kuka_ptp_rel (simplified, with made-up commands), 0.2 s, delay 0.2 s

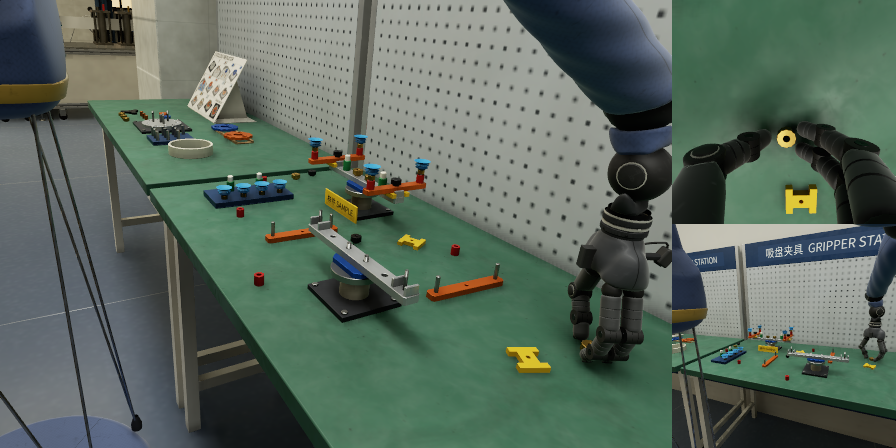R joints 89 53 -123 63 -58 13 -137, 819 -689 24, 0 -1 -100, -47 -88 0, 32, tips 0 -28 176, 15 26 178, -15 26 178. Torso joints 835. Base. Camera 152 -1046 446, 46 80 -38, 88 -48 6

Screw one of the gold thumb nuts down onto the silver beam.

PTP_REL {A1 -0.06, A2 -0.03, A3 -0.01, A4 -0.08, A5 0.05, A6 0.03, A7 -0.03}
GRIP(17.4)
SET_thumb({thumb_x 0.0, thumb_y 2.8, thumb_z 1.0})
SET_index({index_x 0.0, index_y -3.2, index_z 0.1})
SET_middle({middle_x 0.0, middle_y -4.2, middle_z 0.0})
